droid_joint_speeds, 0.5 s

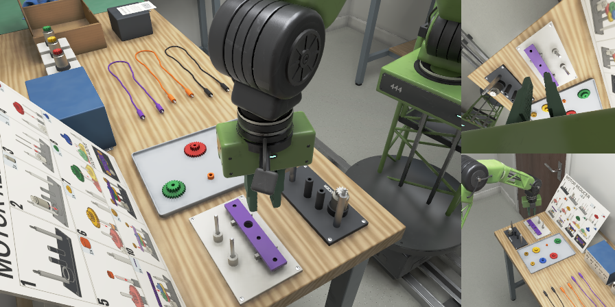R joints -10 36 96 0 49 -54, 863 137 107, 0 0 -100, 89 -45 -1, 22. Torso joints 552. Camera 1102 401 514, -44 -62 -66, -80 60 -4

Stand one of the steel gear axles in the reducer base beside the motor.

[0.03, 0.16, -0.20, -0.01, 0.05, -0.61, 0.79, 0.000]
